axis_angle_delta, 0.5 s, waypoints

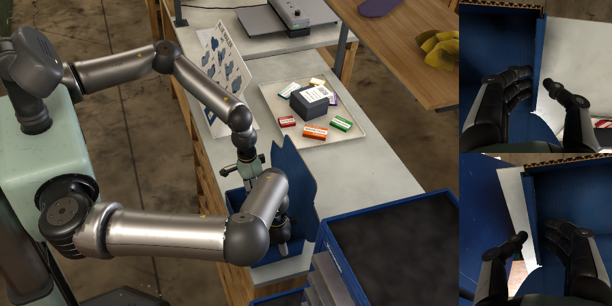R 576 -239 73, 14 -1 -99, 13 99 1, 29, tips 0 -22 145, 23 24 147, 0 24 147, -23 23 147. L 603 4 73, 13 -3 -99, 11 99 -1, 17, tips 0 22 144, 23 -14 144, 0 -13 144, -23 -12 144. Base. Camera 156 -859 1225, 27 64 -72, 92 -40 -1

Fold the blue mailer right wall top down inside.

right position: -0.5 -1.8 1.7; rotation: 0.13 0.99 0.06 8.3; gripper: 2.4; thumb: 0.0 0.0 0.0; index: 0.0 -0.4 0.0; middle: 0.0 -0.4 0.0; ring: 0.0 -0.3 0.0
left position: -0.1 1.8 1.7; rotation: 0.17 0.99 0.01 7.7; gripper: 2.3; thumb: 0.0 0.0 0.1; index: 0.0 -0.5 0.2; middle: 0.0 -0.6 0.3; ring: 0.0 -0.7 0.2
base: 0.0 0.0 0.0
